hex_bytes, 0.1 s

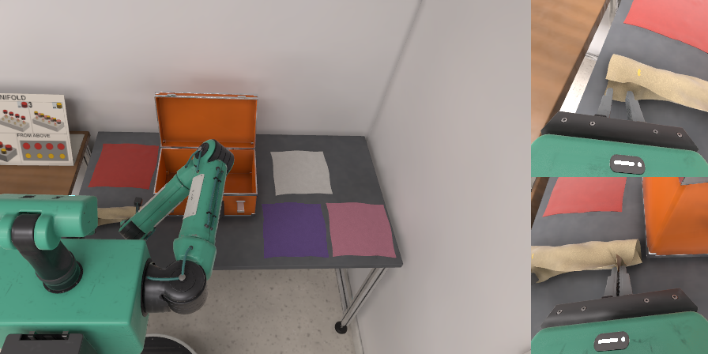R -375 1287 821, -14 74 66, 98 0 20, 2. L -582 1298 799, -13 75 65, 98 1 19, 24. Base. Camera 1329, 6 77 64, 100 -8 0

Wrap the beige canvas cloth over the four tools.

800800800800800800F2D7F57FE7E6800800800C76800800800
